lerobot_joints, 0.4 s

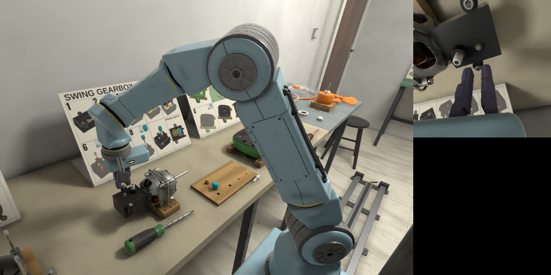R joints -43 27 -21 101 -6 64 9, 496 231 94, 0 0 -100, 15 99 0, 13. Torso joints 366. Base. Camera 16 458 509, 57 -67 -47, -73 -68 7
{"j1.pos": -43.3, "j2.pos": 26.7, "j3.pos": -21.1, "j4.pos": 100.8, "j5.pos": -5.7, "j6.pos": 64.1, "j7.pos": 8.5, "grip.pos": 18, "t1.pos": 365.6, "forward.pos": 0.0, "left.pos": 0.0, "turn_left.pos": 0.0}

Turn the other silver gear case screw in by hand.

{"j1.pos": -33.6, "j2.pos": 24.8, "j3.pos": -7.5, "j4.pos": 102.2, "j5.pos": -12.6, "j6.pos": 62.1, "j7.pos": -35.2, "grip.pos": 18, "t1.pos": 365.6, "forward.pos": 0.1, "left.pos": 0.1, "turn_left.pos": 0.0}
